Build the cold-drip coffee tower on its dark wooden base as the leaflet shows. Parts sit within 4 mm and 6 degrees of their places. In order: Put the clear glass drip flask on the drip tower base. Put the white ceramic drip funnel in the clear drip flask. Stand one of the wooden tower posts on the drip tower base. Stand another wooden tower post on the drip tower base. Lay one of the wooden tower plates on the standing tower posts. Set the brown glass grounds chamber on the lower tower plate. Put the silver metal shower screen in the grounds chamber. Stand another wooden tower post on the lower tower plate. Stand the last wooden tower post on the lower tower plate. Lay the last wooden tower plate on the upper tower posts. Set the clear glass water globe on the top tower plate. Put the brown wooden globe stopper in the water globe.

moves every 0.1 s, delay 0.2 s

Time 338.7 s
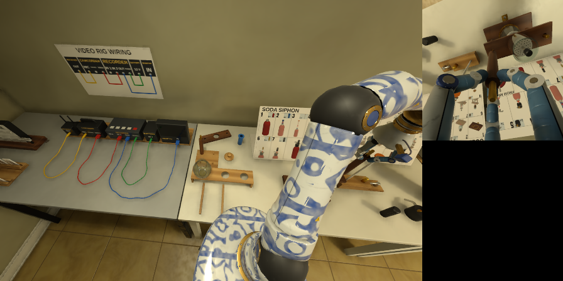C551 R635616333501600501438499579015t500484645i514508645m487507645e557545307

R499511500
R500511500
R500507500
hold
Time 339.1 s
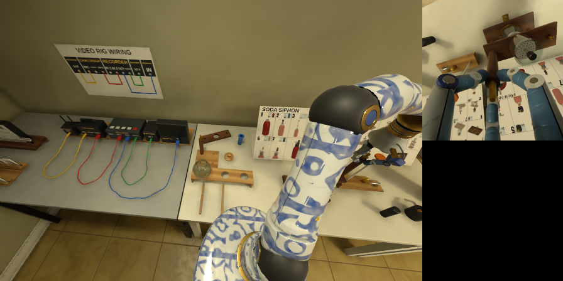C551 R634621333501600501438500579015t500484645i514508645m487507645e557546307

Rm523488484
hold
R500500500t500514493i481488488m518491489
Rt500505498i493496497m507497497
Rt500499500i501500500m499500500
Rt500499500i501501500
Rt500498500i501501500m499501500
Rt500498500i501501500m499501500
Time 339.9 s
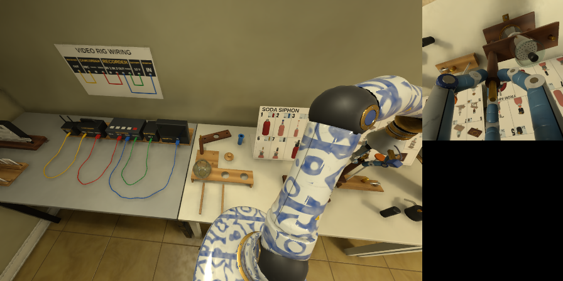C551 R635622333501600501438500579018t500482645i516509646m486508645e557546308

Rt500494500i505503500m494504500
Rt500491501i508504501m491505501
Ri507504501
Rm495503501
hold
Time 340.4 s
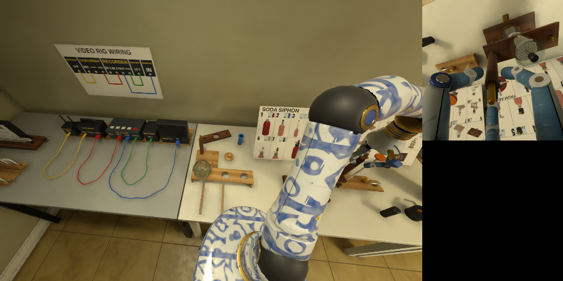C551 R634622333501600501438500579033t500474646i521512646m479512646e557546308

Rt500499500i501501500m498501500
R500498500i501501500
R500488500
R500477500e499498497
R500470500e499497497
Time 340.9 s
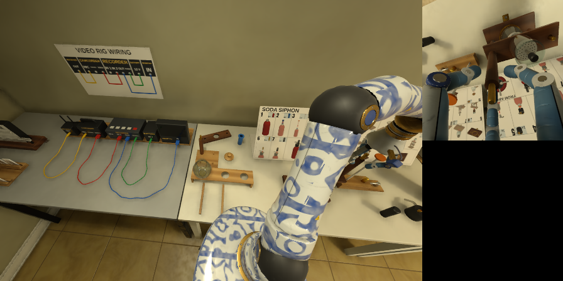C551 R634622333501600501438500579040t500472646i524514646m475514646e557546308

R498469501e499496495
R486474505e491493493
R473482510
R461495514
